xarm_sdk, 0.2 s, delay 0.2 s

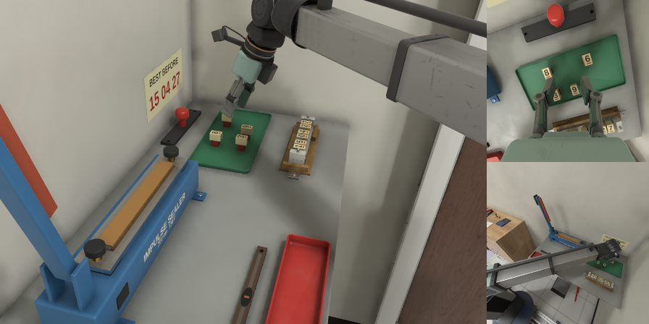R 665 687 938, 9 33 -94, 97 -26 0, 45. Base. Camera -166 467 1345, 82 19 -54, 26 -97 4
arm.set_servo_cartesian([665.2, 687.4, 938.4, -179.8, -20.1, 75.0])
arm.set_gripper_position(400)
base.move(0.0, 0.0, 0.0)

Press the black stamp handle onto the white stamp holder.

arm.set_servo_cartesian([678.2, 774.7, 938.2, -180.0, -24.3, 89.3])
